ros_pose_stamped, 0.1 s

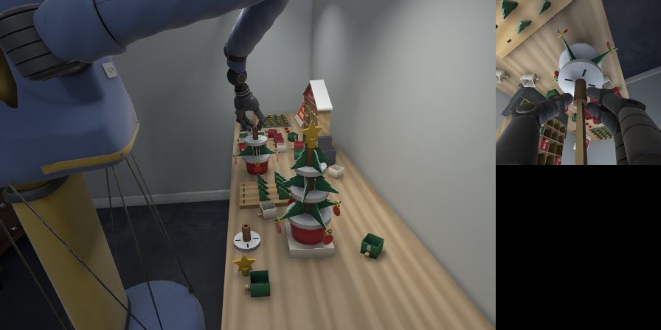R 643 197 230, 30 31 -90, -70 71 2, 23, tips 0 -21 177, 15 23 178, -15 25 178. Base. Camera 356 -969 611, 18 88 -43, 97 -23 -6
pose: {position: {x: 0.6429, y: 0.1975, z: 0.2301}, orientation: {x: -0.369, y: 0.903, z: 0.092, w: 0.201}}
gripper: {position: 0.0229}
thumb: {thumb_x: 0.0000, thumb_y: -0.0214, thumb_z: 0.1768}
index: {index_x: 0.0152, index_y: 0.0227, index_z: 0.1781}
middle: {middle_x: -0.0152, middle_y: 0.0252, middle_z: 0.1784}
base: {forward: 0.0000, left: 0.0000, turn_left: 0.000}

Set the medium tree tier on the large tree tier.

pose: {position: {x: 0.6338, y: 0.1883, z: 0.2603}, orientation: {x: -0.369, y: 0.903, z: 0.092, w: 0.201}}
gripper: {position: 0.0380}
thumb: {thumb_x: 0.0000, thumb_y: -0.0302, thumb_z: 0.1767}
index: {index_x: 0.0152, index_y: 0.0286, index_z: 0.1780}
middle: {middle_x: -0.0152, middle_y: 0.0332, middle_z: 0.1774}
